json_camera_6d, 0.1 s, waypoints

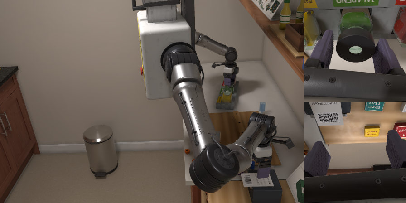R 380 228 1156, 8 87 49, 8 48 -87, 94. L 480 -128 1986, 8 87 49, 51 -45 73, 66. Base. Camera 1861, -8 -87 -49
{"right": {"position": [0.380, 0.228, 1.156], "rotation": [0.993, -0.113, 0.031, 0.082, 0.483, -0.872], "gripper": 0.094}, "left": {"position": [0.480, -0.128, 1.986], "rotation": [-0.854, -0.194, 0.483, 0.515, -0.453, 0.728], "gripper": 0.066}, "base": [0.000, 0.000, 0.000]}

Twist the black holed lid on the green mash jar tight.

{"right": {"position": [0.380, 0.228, 1.156], "rotation": [0.993, -0.113, 0.031, 0.082, 0.483, -0.872], "gripper": 0.094}, "left": {"position": [0.480, -0.128, 1.986], "rotation": [-0.854, -0.192, 0.483, 0.514, -0.455, 0.727], "gripper": 0.066}, "base": [0.000, 0.000, 0.000]}
